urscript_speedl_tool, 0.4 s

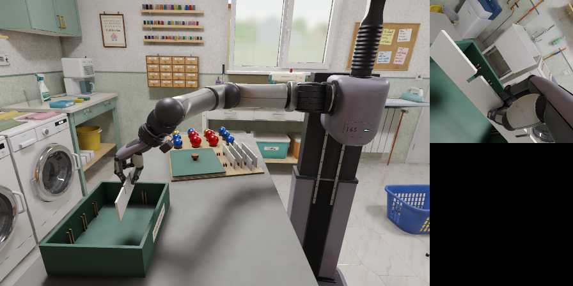R -208 294 528, -5 100 2, -99 -5 -13, 1, tips 13 32 104, 20 46 105, 6 46 105, -9 35 51. Base. Camera 1315, 1 34 94, 100 -2 0

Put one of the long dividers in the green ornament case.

speedl(in_tool([-0.002, 0.000, -0.001, 0.00, 0.00, 0.00]), a=5)
rq_move(255)
set_thumb([0.000, 0.000, 0.000])
set_index([0.000, 0.000, 0.000])
set_middle([0.000, 0.000, 0.000])
set_ring([0.000, 0.000, 0.000])
set_base([0.069, 0.010, 0.007])
